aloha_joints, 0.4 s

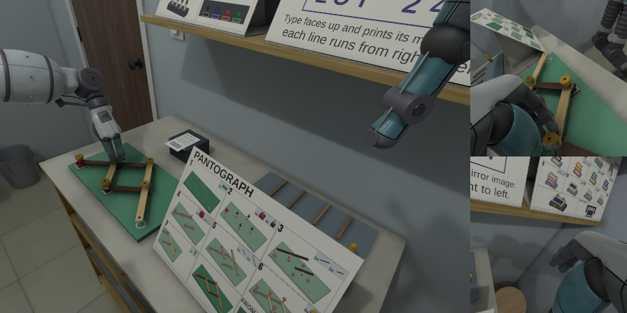R joints 149 38 -81 117 -92 115 -78, 590 -99 522, 0 -1 -100, 87 -50 0, 119, tips 21 -14 152, 30 130 154, 6 130 155. L joints 106 103 -96 91 131 -76 -102, 412 692 69, 2 0 -100, -19 98 0, 16, tips 22 -40 153, 34 -76 154, 9 -76 154. Torso joints 435. Base. Camera 334 -136 609, 48 66 -58, 83 -56 6
[1.846, 1.792, -1.683, 1.590, 2.283, -1.319, -1.786, 0.14, 0.022, -0.040, 0.153, 0.034, -0.076, 0.154, 0.009, -0.076, 0.154, 2.592, 0.665, -1.410, 2.036, -1.602, 2.013, -1.362, 1.00, 0.021, -0.014, 0.152, 0.030, 0.130, 0.154, 0.006, 0.130, 0.155, 0.435, 0.000, 0.000, 0.000]

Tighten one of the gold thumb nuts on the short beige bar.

[1.800, 1.626, -1.602, 1.531, 2.051, -1.750, -2.360, 0.01, 0.023, -0.050, 0.150, 0.033, -0.070, 0.152, 0.009, -0.071, 0.152, 2.592, 0.666, -1.410, 2.037, -1.601, 2.013, -1.362, 1.00, 0.021, -0.014, 0.152, 0.030, 0.130, 0.154, 0.006, 0.130, 0.155, 0.435, 0.000, 0.000, 0.000]
